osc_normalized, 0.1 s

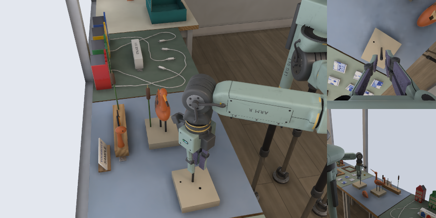R 696 -7 874, 0 1 -100, -99 -11 0, 20. Camera 1057 380 1522, -43 -63 -65, -81 58 -3

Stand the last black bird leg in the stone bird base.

[0.000, -0.001, 0.031, 0.000, 0.000, 0.000, 0.67]
